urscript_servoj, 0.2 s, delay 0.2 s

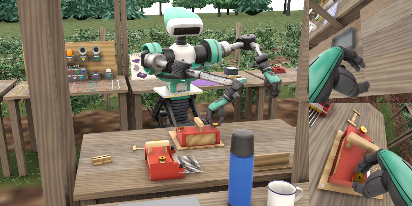R joints 91 -10 -104 28 85 -114 154, 553 -68 940, 0 1 -100, -47 -88 0, 19, tips 16 30 124, 24 63 125, 7 65 125, -10 43 55, -22 42 50. L joints 32 103 -34 126 69 -49 45, 433 378 1008, 0 2 -100, -100 -8 0, 32, tips 15 -23 124, 24 -70 126, 6 -70 125, -10 -40 66, -21 -39 59. Torso joints 292. Base. Camera 1879 -911 1505, -90 35 -28, 37 93 -3
servoj([1.5800, -0.1668, -1.8210, 0.4964, 1.4823, -1.9833, 2.6848]) # right
rq_move(203) # right
set_thumb([0.016, 0.030, 0.124]) # right
set_index([0.024, 0.063, 0.125]) # right
set_middle([0.007, 0.065, 0.125]) # right
set_ring([-0.010, 0.043, 0.055]) # right
set_little([-0.022, 0.042, 0.050]) # right
servoj([0.5538, 1.8036, -0.6017, 2.2016, 1.2063, -0.8590, 0.7935]) # left
rq_move(170) # left
set_thumb([0.015, -0.023, 0.124]) # left
set_index([0.024, -0.070, 0.126]) # left
set_middle([0.006, -0.070, 0.125]) # left
set_ring([-0.010, -0.040, 0.066]) # left
set_little([-0.021, -0.039, 0.059]) # left
set_torso([0.292])
set_base([0.000, 0.000, 0.0000])

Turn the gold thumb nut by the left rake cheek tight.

servoj([1.5862, -0.1502, -1.8232, 0.5333, 1.4757, -1.9786, 2.6799]) # right
rq_move(243) # right
set_thumb([0.017, 0.039, 0.122]) # right
set_index([0.023, 0.058, 0.123]) # right
set_middle([0.006, 0.058, 0.122]) # right
set_little([-0.021, 0.041, 0.051]) # right
servoj([0.5542, 1.8060, -0.6038, 2.2021, 1.2074, -0.8557, 0.7936]) # left
rq_move(171) # left
set_index([0.024, -0.071, 0.125]) # left
set_middle([0.006, -0.071, 0.125]) # left
set_ring([-0.010, -0.040, 0.065]) # left
set_base([0.000, 0.000, 0.0002])
